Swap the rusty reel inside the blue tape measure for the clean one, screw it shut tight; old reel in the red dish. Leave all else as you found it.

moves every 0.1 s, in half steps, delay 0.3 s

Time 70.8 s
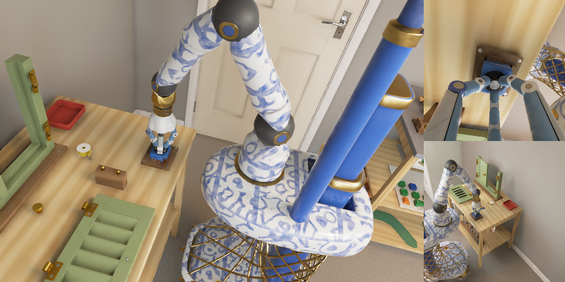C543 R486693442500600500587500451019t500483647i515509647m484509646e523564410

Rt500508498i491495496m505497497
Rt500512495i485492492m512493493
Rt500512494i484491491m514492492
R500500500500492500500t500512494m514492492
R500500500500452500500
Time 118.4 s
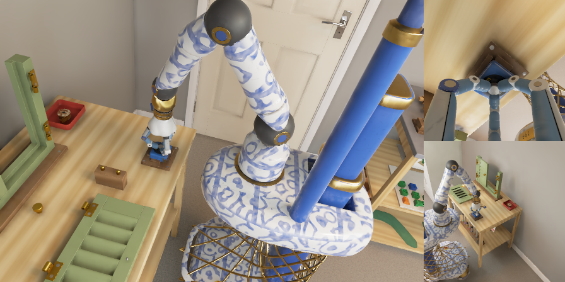C543 R486697442500600500598500479015t500484631i514507632m487508632e519567408

hold
hold
R500498500500498500500t500504498i493497497m506495496
R500498500500496500500t500501499i498499499m502498499
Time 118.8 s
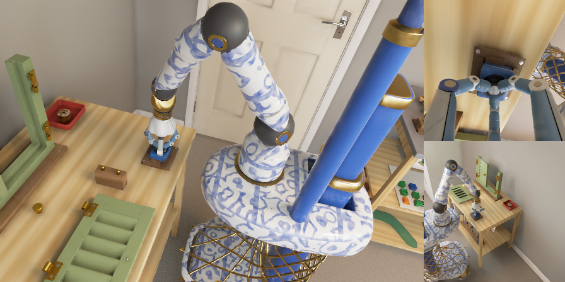C543 R486697442500600500587500451015t500484631i514507632m487508632e518568405

R500498500500496500500t500499500i501500500m500501500
R500498500500490500500t500499500m499501500
R500498500500450500500t500498499i501501499m499501499
R500498500500406500500t500498499i502501499m498501499
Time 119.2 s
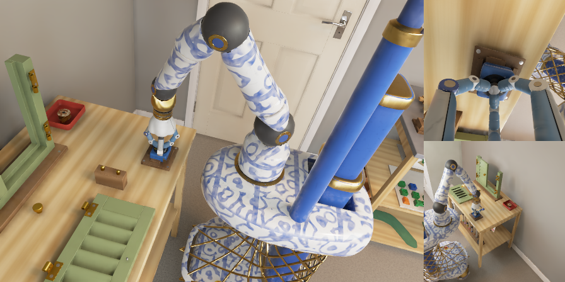C543 R486697442500600500588500452016t500484632i514507632m487507632e518568405

R500498500502388500500t500497500i503502500m497502500
R500500500502386502500t500498500m498501500
R500500500500386502500t500499501m498501501
R500498500500386500500t500499501m498501501
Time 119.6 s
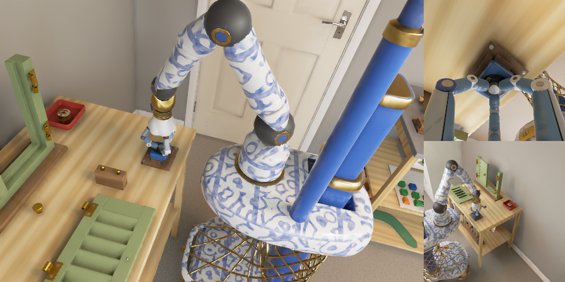C543 R486697442501600500600499500021t500481631i516509632m485509631e519566408

R500498500502386500500
R500498500502386500500
R500500500500386500500
R500500500500386498500
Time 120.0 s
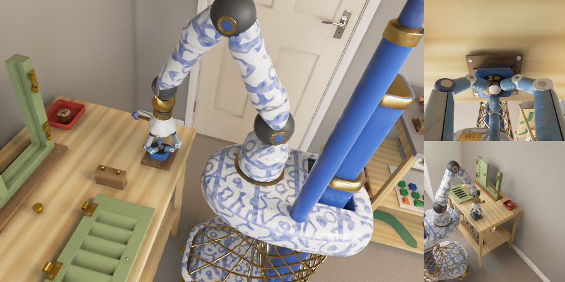C543 R486697442500600500563500577025t500479632i518510632m482510632e522564415

R500498502502386498500
R500498500502388500500
R500500500500386500500
R500500500500386498500
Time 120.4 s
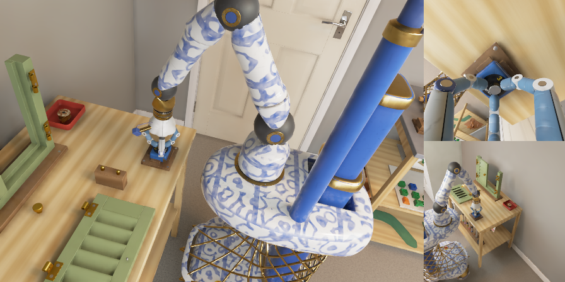C543 R486697441500600500480500598026t500479632i518510632m482511633e524563422

R500500500502386498500
R500500500502386500500
R500500500500388498500
R500500500500386498500e512504533
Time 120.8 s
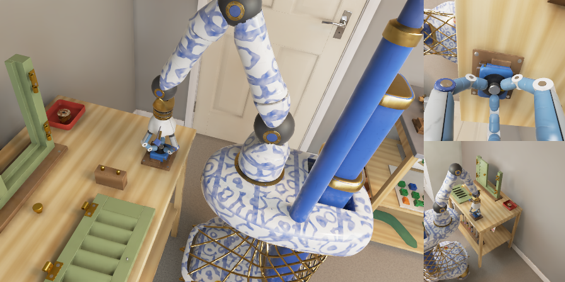C543 R486697441500600500411500547026t500479632i518510632m482511633e526563427

R500500500502388498500
R502500500502386498500
R500500500500386498500
R500500500500386498500
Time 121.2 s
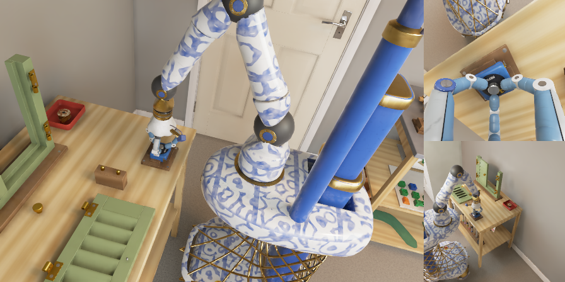C543 R486697441500600500408500461026t500479632i518510632m482511633e528563433

R500500500502386500500
R500500500502386500500
R500500500502388498500
R500500500502386498500
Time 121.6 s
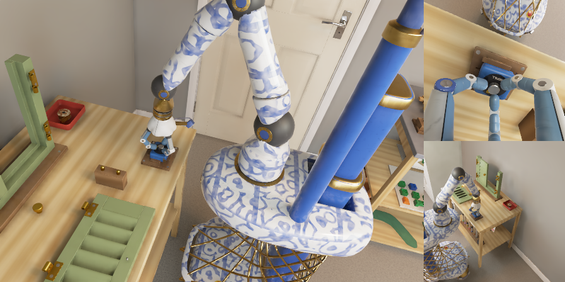C543 R486697441500600500472500404026t500479632i518510632m482511633e530564440

R500500500502384498500e510512542
R502502500502388498500
R500502500500388498500
R500500500500396498500
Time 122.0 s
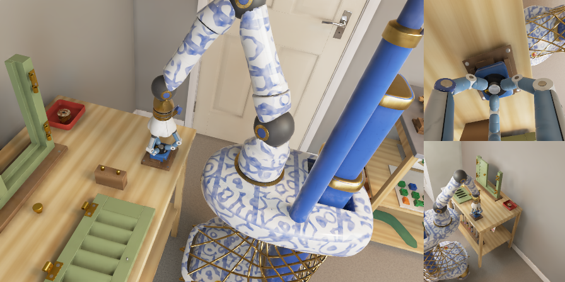C543 R486697440500600500557500418026t500479632i518510632m482511633e532566446

R500500500502436498500
R500500500500478500500
R500500500
hold
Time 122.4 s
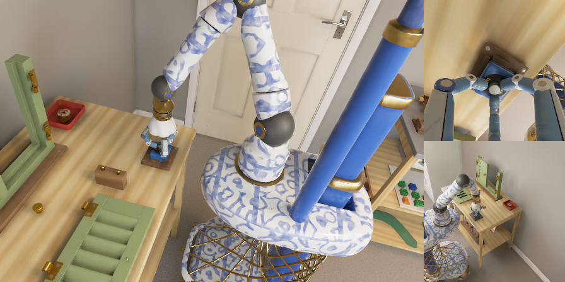C543 R486697440500600500599500483026t500479632i518510632m482511633e534569455

hold
hold
Rt500505500i496498500m504497500
hold
Rt500505500m505497500
